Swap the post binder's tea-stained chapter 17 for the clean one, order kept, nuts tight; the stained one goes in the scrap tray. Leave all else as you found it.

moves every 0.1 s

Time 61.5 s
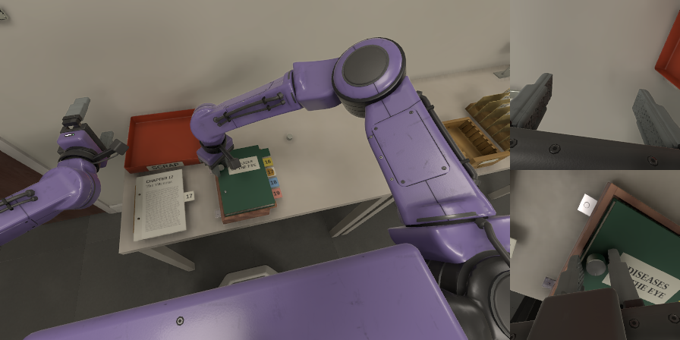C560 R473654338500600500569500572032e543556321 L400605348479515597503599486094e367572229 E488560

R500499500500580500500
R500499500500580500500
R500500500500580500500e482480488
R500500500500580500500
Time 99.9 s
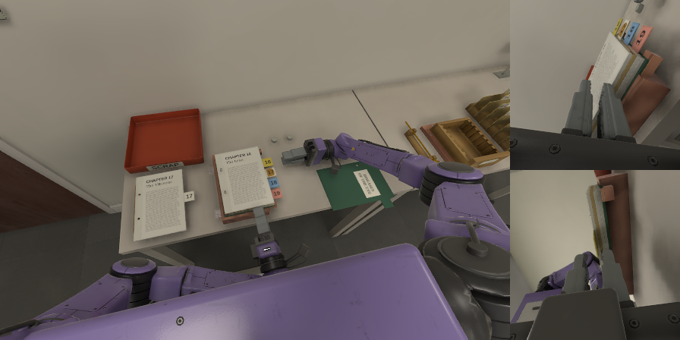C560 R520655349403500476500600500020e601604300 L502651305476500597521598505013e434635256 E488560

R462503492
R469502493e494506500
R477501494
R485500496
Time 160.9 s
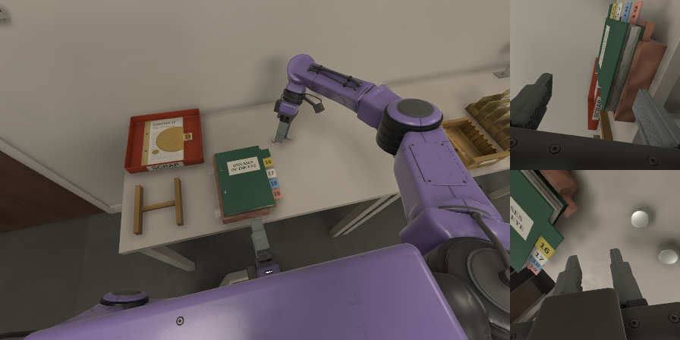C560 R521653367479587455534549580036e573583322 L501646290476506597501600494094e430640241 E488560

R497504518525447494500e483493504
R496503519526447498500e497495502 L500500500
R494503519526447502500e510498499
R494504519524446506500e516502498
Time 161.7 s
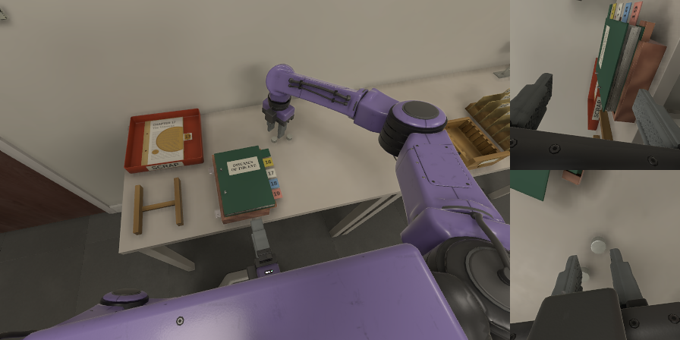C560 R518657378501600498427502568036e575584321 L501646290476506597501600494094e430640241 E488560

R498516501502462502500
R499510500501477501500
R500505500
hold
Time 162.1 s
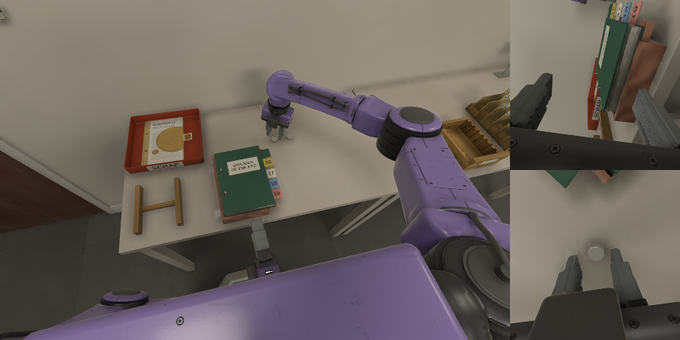C560 R518661379500600500408500539036e575587320 L501646290476506597501600494094e430640241 E488560

hold
hold
R500502500
R500505500
R500511500
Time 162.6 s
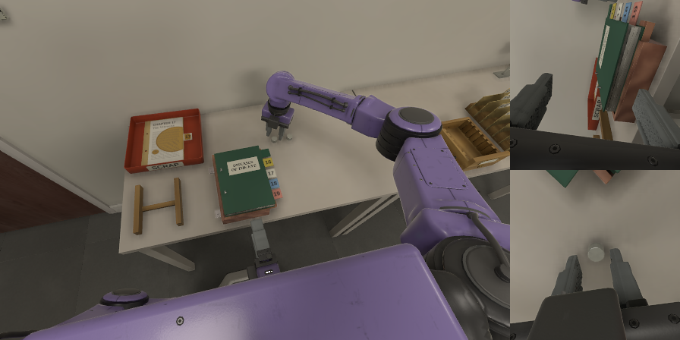C560 R518662379500600500408500539036e575587320 L501646290476506597501600494094e430640241 E488560

R500516501
R500518501
R500518501
R500514500
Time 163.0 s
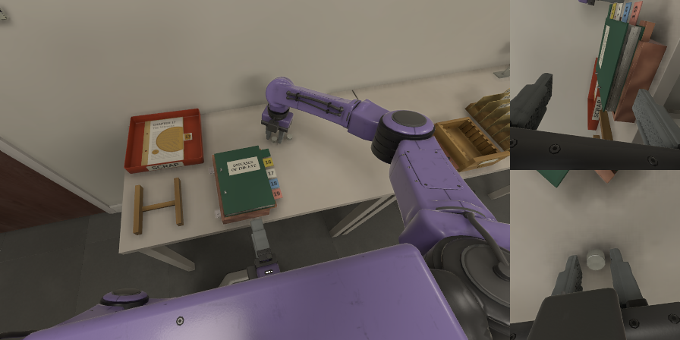C560 R518668379500600500408500539036e573589320 L501646290476506597501600494094e430640241 E488560

R500510500
hold
R500502500500500500464
hold
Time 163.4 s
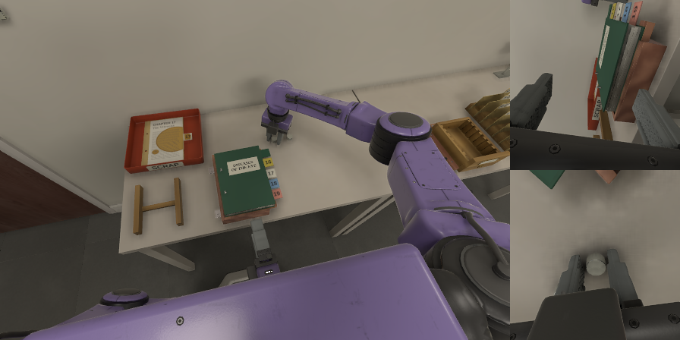C560 R518670379500600500408500539021e572590320 L501646290476506597501600494094e430640241 E488560

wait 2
R500499500
R500492500500497500500
R500483500500494500500e505497500
R500466500500487500500
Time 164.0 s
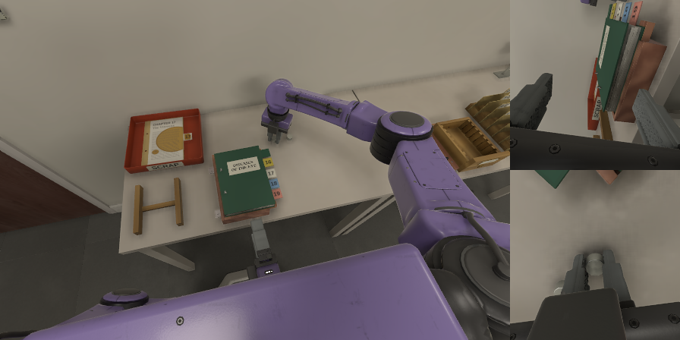C560 R518668379500600500407500537021e573590320 L501646290476506597501600494094e430640241 E488560

R499453499500481500500
R494446494500475500500
R486450486500471499500
R471462472500467499500e500488503
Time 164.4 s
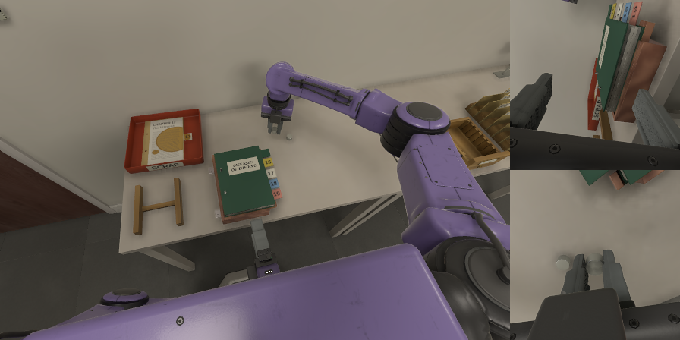C560 R516653378500600500401500514021e576583321 L501646290476506597501600494094e430640241 E488560

R457476460500463500500e495496502
R445487449499460500500e485503503
R440493444499459500500e478503504
R438496441499459500500e473504504
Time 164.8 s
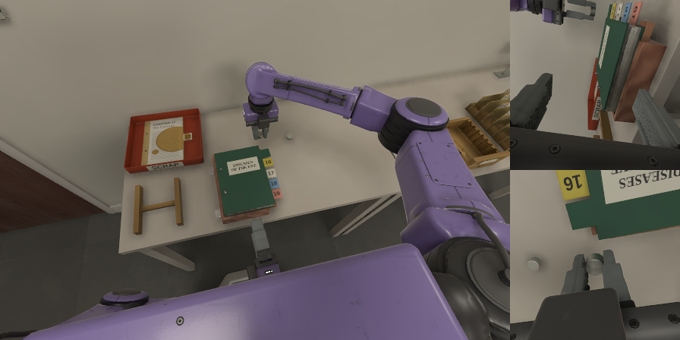C560 R501646363500600500404500471021e573583322 L501646290476506597501600494094e430640241 E488560

R438497442500458500500e467504504
R440499444500458500500e463506503
R445502449500458500500e462508501
R457507460500460500500e467511499
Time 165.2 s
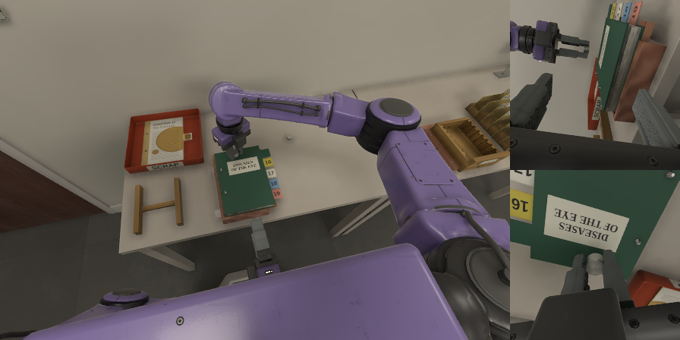C560 R482646345501600500428501431021e562584323 L501646290476506597501600494094e430640241 E488560

R469511472499463501500e476514497
R482512484499470501500e485512497
R492510493500478501500e494511497
R497506497500487500500
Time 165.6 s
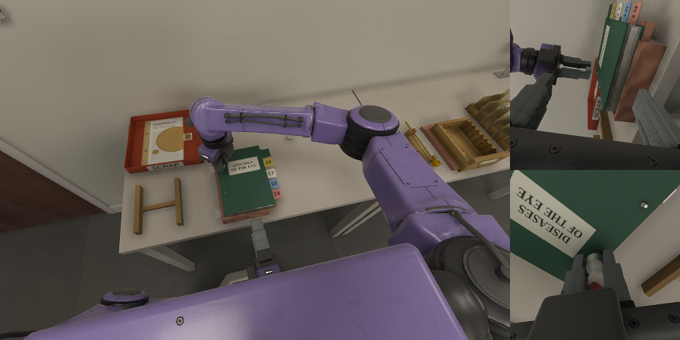C560 R474649338500600500457500410021e556588322 L501646290476506597501600494094e430640241 E488560

hold
hold
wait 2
R500501501
hold
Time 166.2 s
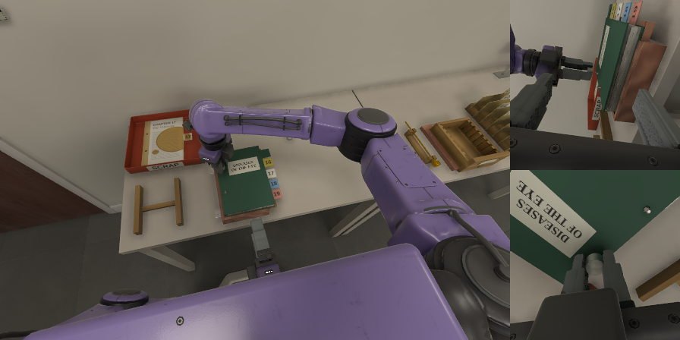C560 R473650338500600500462500407021e555589322 L501646290476506597501600494094e430640241 E488560

R500504501
R500505501
R500508501
R500509500
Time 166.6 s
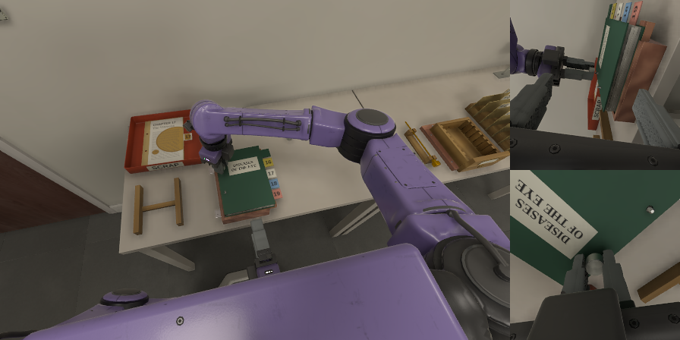C560 R473651338500600500462500408021e555590321 L501646290476506597501600494094e430640241 E488560

R499508500
R500507500
hold
hold
hold
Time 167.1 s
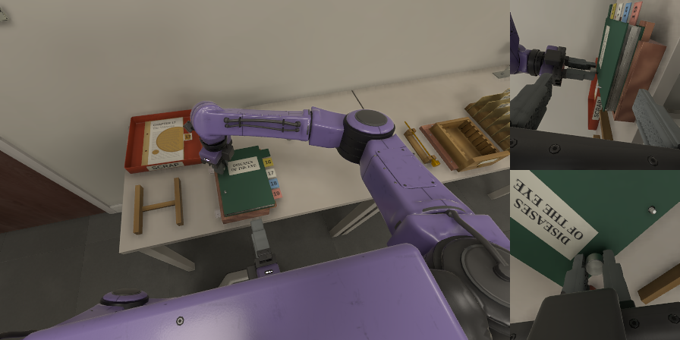C560 R473652339500600500462500407021e555590322 L501646291476506597501600494094e430640242 E488560

R500506500500500500500
R500504500
R500500500
R500496500
R500494500
R500493499
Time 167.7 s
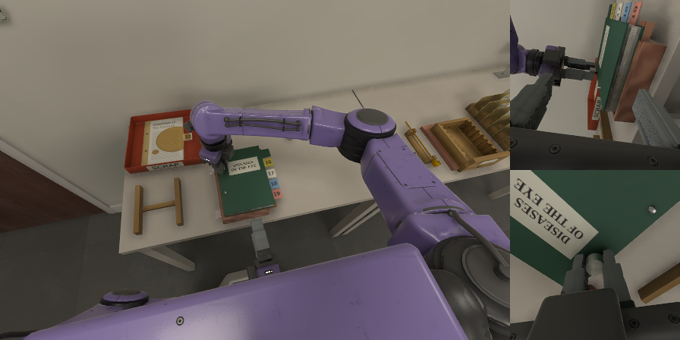C560 R473651338500600500462500407021e556589321 L501646290476506597501600494094e430640241 E488560

R500495499
hold
hold
hold
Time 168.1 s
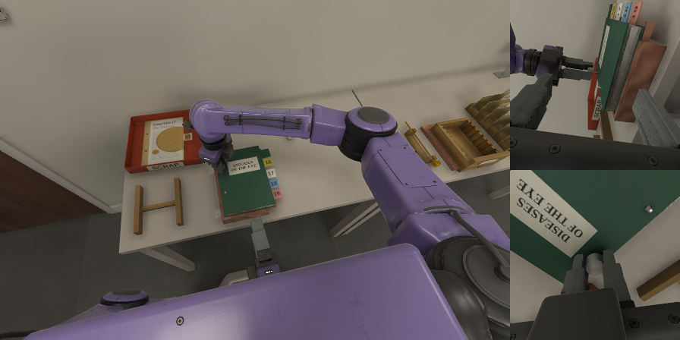C560 R473650338500600500462500407021e555588322 L501646290476506597501600494094e430640241 E488560

hold
R500501500
R499503501
R499505501
R499507501
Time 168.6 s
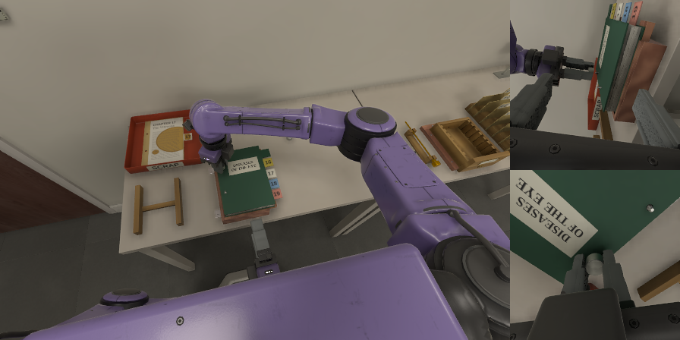C560 R473651338500600500462500407021e555589322 L501646290476506597501600494094e430640241 E488560

R500509501e499508498
R500508500
R500507500
hold
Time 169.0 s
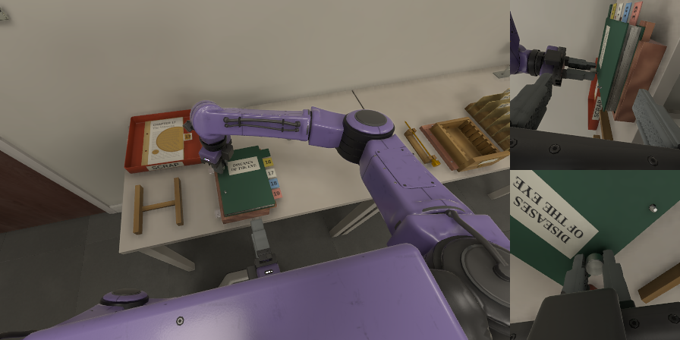C560 R473652339500600500462500407021e555590322 L501646291476506597501600494094e430640242 E488560

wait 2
R500506500
R500503500
R500500500
R500496500
R500494500
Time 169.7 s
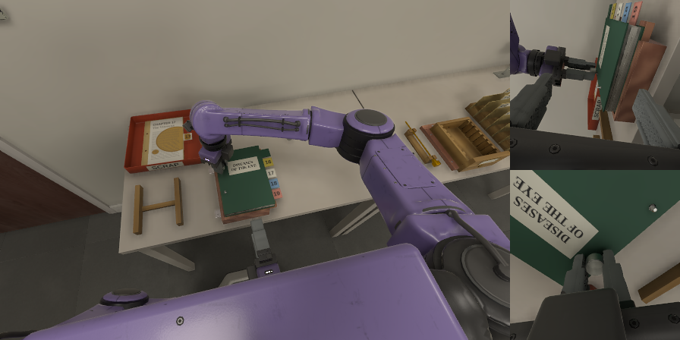C560 R473652339500600500462500407021e555590321 L501646290476506597501600494094e430640241 E488560

R500493500
hold
R500497500
hold
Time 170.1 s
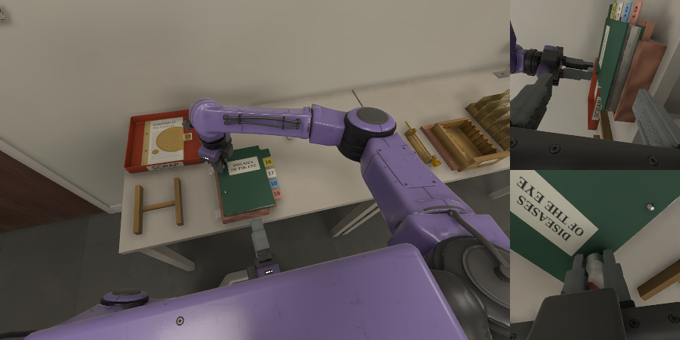C560 R473650339500600500462500407021e555589322 L501646290476506597501600494094e430640241 E488560

hold
hold
R501501499
R501502498
R501504497
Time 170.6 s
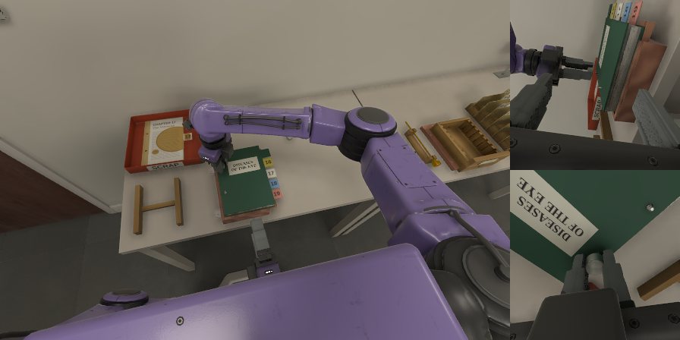C560 R473650338500600500462500407021e555589322 L501646290476506597501600494094e430640241 E488560

R501505497
R501507497
R501508498
R500508499
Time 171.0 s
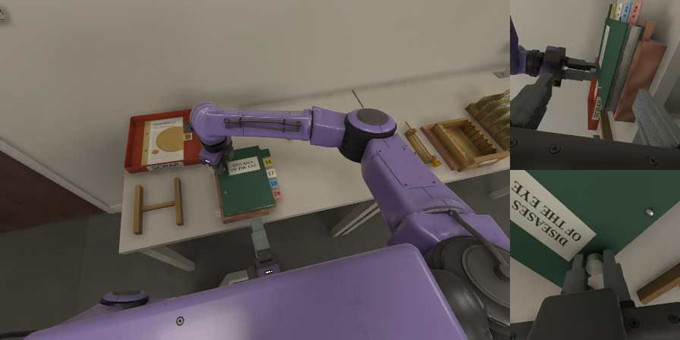C560 R473652338500600500462500407021e556589322 L501646290476506597501600494094e430640241 E488560

R500507500
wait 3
R500505500
R500503500
R500500500e500503499
